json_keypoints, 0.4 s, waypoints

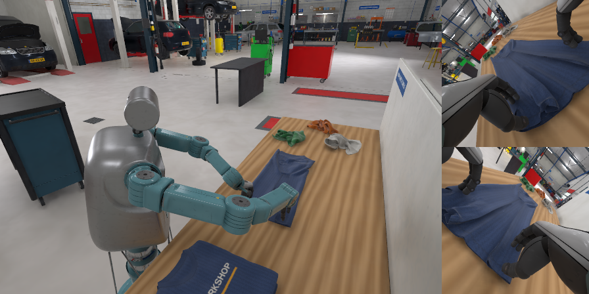R 643 -207 841, 2 2 -100, 71 71 2, 40, tips 15 19 124, 21 74 125, 4 74 126. L 525 -55 840, 2 2 -100, -80 -60 -3, 40, tips 15 -19 124, 21 -75 126, 4 -74 125. Base. Camera 104 -927 1623, 29 84 -45, 94 -34 -3
{"right": {"points": [641.5, -209.3, 960.8, 622.3, -228.6, 840.1, 664.6, -186.1, 841.5], "thumb": [15.3, 19.2, 124.2], "index": [20.9, 74.0, 125.4], "middle": [3.7, 74.4, 125.5]}, "left": {"points": [522.2, -57.4, 959.9, 500.5, -73.1, 839.1, 548.5, -36.7, 840.8], "thumb": [14.8, -19.3, 124.1], "index": [20.8, -74.6, 125.6], "middle": [4.3, -74.5, 125.4]}, "base": [0.0, 0.0, 0.000]}

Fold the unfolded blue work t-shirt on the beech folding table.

{"right": {"points": [643.6, -206.9, 940.1, 625.0, -226.3, 819.3, 666.9, -183.3, 820.9], "thumb": [15.4, 19.0, 124.2], "index": [20.8, 74.1, 125.4], "middle": [3.8, 74.5, 125.5]}, "left": {"points": [524.0, -58.3, 939.1, 502.5, -74.8, 818.4, 550.4, -38.1, 819.9], "thumb": [14.9, -19.1, 124.1], "index": [20.8, -74.7, 125.6]}, "base": [0.1, 0.2, 0.000]}
